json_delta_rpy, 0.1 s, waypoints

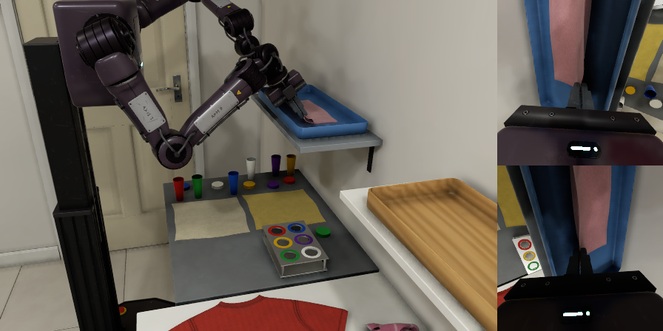R 596 -104 416, 58 3 -82, 82 4 58, 2. L 587 103 416, 58 3 -81, -81 -3 -58, 3. Base. Camera 224 -1253 797, 16 89 -42, 98 -18 -1

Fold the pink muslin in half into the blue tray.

{"right": {"position": {"x": -4.5, "y": -0.1, "z": -4.7}, "rotation": {"roll": 0.0, "pitch": 0.1, "yaw": 0.0}, "grip": 0.03}, "left": {"position": {"x": -3.6, "y": 0.6, "z": -4.7}, "rotation": {"roll": 0.0, "pitch": 0.1, "yaw": 0.0}, "grip": 0.03}, "base": {"forward": 0.0, "left": 0.1, "turn_left": 0.0}}
